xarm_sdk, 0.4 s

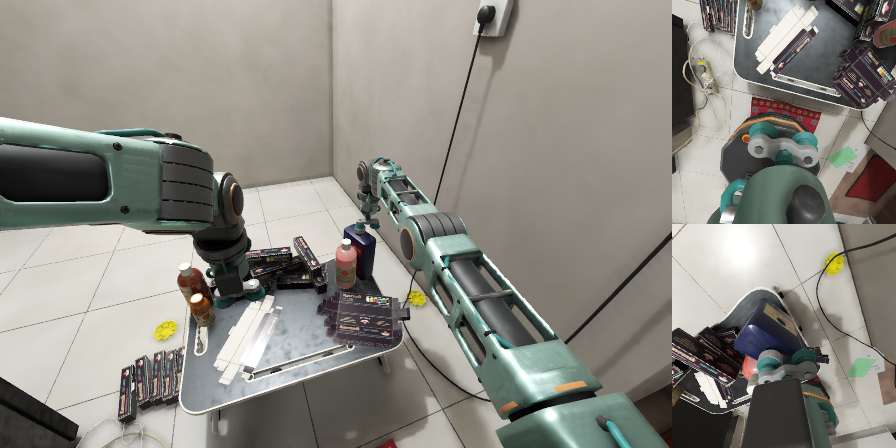R 757 -332 463, 0 0 -100, -27 -96 0, 0. L 457 38 617, 0 0 -100, 0 -100 0, 40. Camera 133 -27 987, 76 -24 -60, -31 -95 0
right.set_servo_cartesian([756.5, -331.5, 462.5, -179.9, -0.1, -15.7])
right.set_gripper_position(0)
left.set_servo_cartesian([457.3, 37.9, 617.4, 180.0, 0.0, 0.0])
left.set_gripper_position(850)

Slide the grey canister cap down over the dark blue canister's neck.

right.set_servo_cartesian([753.0, -331.0, 457.9, -182.0, -0.3, -23.2])
left.set_servo_cartesian([457.2, 38.0, 617.4, 180.0, 0.0, 0.0])
